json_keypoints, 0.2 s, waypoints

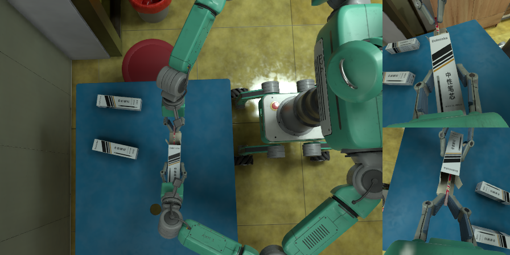R 581 87 150, 4 54 -84, 100 -7 0, 7. L 590 218 110, -7 -82 -57, -100 9 0, 42. Camera 535 235 1362, -1 -12 -99, -100 5 0
{"right": {"points": [577.0, 21.9, 250.8, 568.1, 87.5, 149.8, 594.8, 85.6, 149.8]}, "left": {"points": [598.7, 316.3, 179.3, 559.4, 221.2, 110.3, 620.9, 215.7, 110.5]}}

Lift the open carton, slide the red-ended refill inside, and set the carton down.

{"right": {"points": [577.4, 37.9, 239.8, 570.4, 106.8, 141.0, 595.1, 105.0, 141.1]}, "left": {"points": [598.7, 316.1, 179.5, 561.2, 220.9, 110.4, 619.0, 215.6, 110.6]}}
